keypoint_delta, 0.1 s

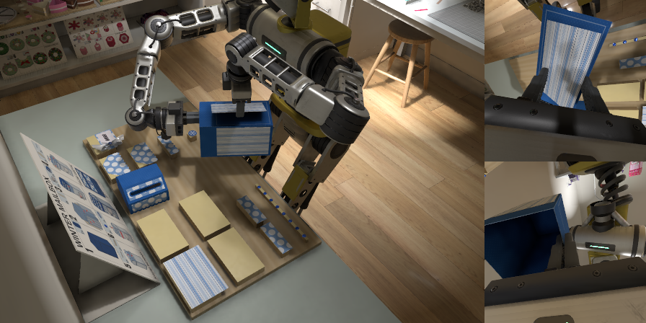R -89 853 1063, 100 1 7, -7 0 100, 2. L 4 744 992, -2 96 30, 8 30 -95, 55. Base. Camera 1018, 1 70 72, 100 -2 0

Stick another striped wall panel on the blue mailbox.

R500500500500500505501500496 L504504472491493560493460545 B500500500
